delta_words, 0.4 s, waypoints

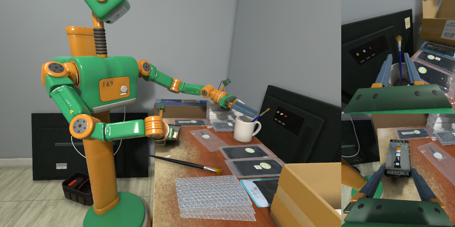R -8 338 636, 16 57 81, 98 2 -21, 73. L 349 246 683, 73 26 -63, -66 3 -75, 32. Camera 375, 1 35 94, 100 -2 0

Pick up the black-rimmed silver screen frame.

R right 0 close 10 L left 49 down 4 away 12 tipaway 15 cw 8 tipleft 16
